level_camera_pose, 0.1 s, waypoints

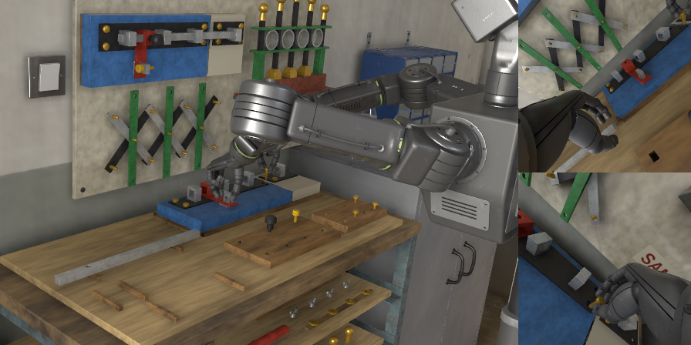R 66 532 1750, -2 100 2, -77 -2 64, 9, tips 13 26 104, 20 47 105, 5 48 105, -9 36 47, -18 35 43. L -31 501 1409, 0 100 1, 76 1 -65, 27, tips 13 -20 104, 20 -59 105, 6 -59 105, -8 -33 55, -18 -33 50. Base. Camera 636, 3 30 95, 100 -9 0
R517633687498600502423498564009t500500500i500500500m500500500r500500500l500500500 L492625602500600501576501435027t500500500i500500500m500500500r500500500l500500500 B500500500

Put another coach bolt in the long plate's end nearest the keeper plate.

R514635689498600502423497564000t501508498i499495498m501496499r501499501 Lm499501500
